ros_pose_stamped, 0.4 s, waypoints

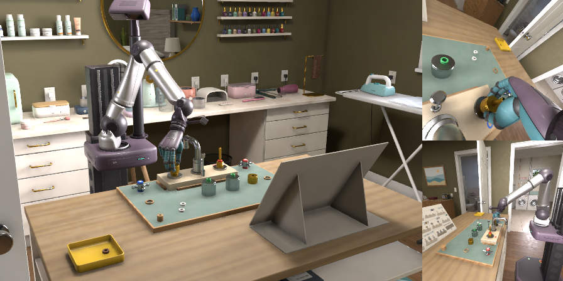R 490 107 89, 0 0 -100, 63 -78 0, 29, tips 15 24 124, 24 68 125, 6 68 125, -10 41 57, -21 40 52. Base. Camera 2002 -534 674, -85 45 -28, 47 89 1
pose: {position: {x: 0.4899, y: 0.1066, z: 0.0893}, orientation: {x: -0.943, y: -0.333, z: 0.002, w: 0.002}}
gripper: {position: 0.0288}
thumb: {thumb_x: 0.0155, thumb_y: 0.0239, thumb_z: 0.1242}
index: {index_x: 0.0238, index_y: 0.0678, index_z: 0.1249}
middle: {middle_x: 0.0058, middle_y: 0.0675, middle_z: 0.1249}
ring: {ring_x: -0.0097, ring_y: 0.0411, ring_z: 0.0571}
little: {little_x: -0.0212, little_y: 0.0399, little_z: 0.0522}
base: {forward: 0.0000, left: 0.0000, turn_left: 0.000}

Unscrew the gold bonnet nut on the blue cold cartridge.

pose: {position: {x: 0.4891, y: 0.1072, z: 0.0888}, orientation: {x: -0.738, y: -0.674, z: 0.000, w: -0.001}}
gripper: {position: 0.0141}
thumb: {thumb_x: 0.0187, thumb_y: 0.0574, thumb_z: 0.1115}
index: {index_x: 0.0212, index_y: 0.0504, index_z: 0.1191}
middle: {middle_x: 0.0054, middle_y: 0.0520, middle_z: 0.1187}
ring: {ring_x: -0.0105, ring_y: 0.0418, ring_z: 0.0566}
little: {little_x: -0.0211, little_y: 0.0406, little_z: 0.0516}
